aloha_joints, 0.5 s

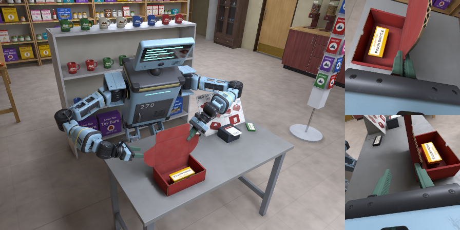R joints 91 68 -76 102 145 -61 -87, 452 -217 181, -10 90 -42, 99 11 1, 53. L joints 118 50 -96 119 103 -42 -23, 458 68 204, 8 -71 -70, -99 -11 0, 3. Torso joints 391. Base. Camera 1466 -546 1014, -78 39 -49, 43 90 4
[2.066, 0.877, -1.674, 2.076, 1.802, -0.727, -0.401, 0.02, 1.592, 1.190, -1.325, 1.788, 2.526, -1.070, -1.517, 0.48, 0.391, 0.000, 0.000, 0.000]

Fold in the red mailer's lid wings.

[2.063, 0.879, -1.674, 2.076, 1.805, -0.725, -0.405, 0.00, 1.592, 1.179, -1.323, 1.776, 2.521, -1.071, -1.514, 0.49, 0.390, 0.000, 0.000, 0.000]
